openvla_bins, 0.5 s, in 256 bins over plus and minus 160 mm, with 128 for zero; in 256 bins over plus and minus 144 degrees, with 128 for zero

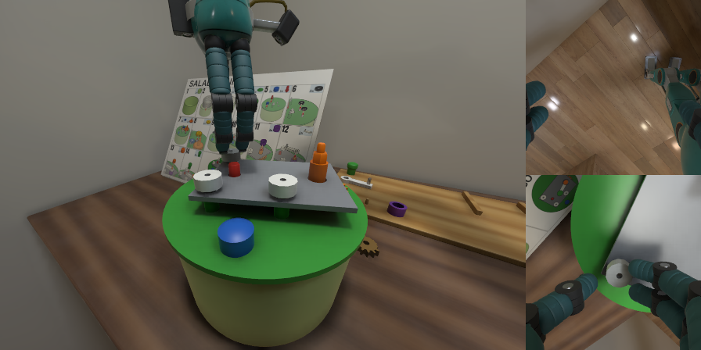R -43 -49 223, -1 92 40, 33 38 -86, 25, tips 0 -22 145, 12 21 146, -12 21 146. L -437 -36 -129, -1 91 42, 95 -12 28, 112, tips 0 65 146, 12 -64 147, -12 -64 147. Base. Head -18 24. Camera 216, 0 -91 -41

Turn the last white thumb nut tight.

129 130 125 128 96 114 51 128 128 128 128 128 128 128 128 128 128 128 128 128 128 128 227 128 128 128 128 128 128 128 128 128 128 128 128 128 128
